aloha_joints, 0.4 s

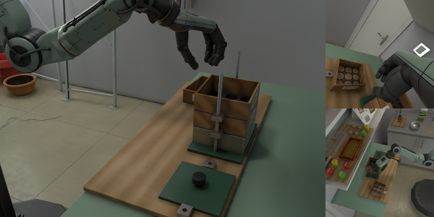R joints -5 21 103 25 -79 -30, 692 158 187, 21 12 -97, 75 62 24, 24, tips 20 34 148, 27 78 150, 5 78 150, -16 79 145. Torso joints 727. Camera 834 -695 505, -25 84 -48, 96 28 -1
[-0.081, 0.364, 1.790, 0.439, -1.375, -0.532, 0.21, 0.020, 0.034, 0.148, 0.027, 0.078, 0.150, 0.005, 0.078, 0.150, -0.016, 0.079, 0.145, 0.727]

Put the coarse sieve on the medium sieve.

[-0.078, 0.427, 1.636, 0.599, -1.449, -0.769, 0.22, 0.020, 0.034, 0.148, 0.027, 0.078, 0.150, 0.005, 0.079, 0.150, -0.016, 0.079, 0.146, 0.727]
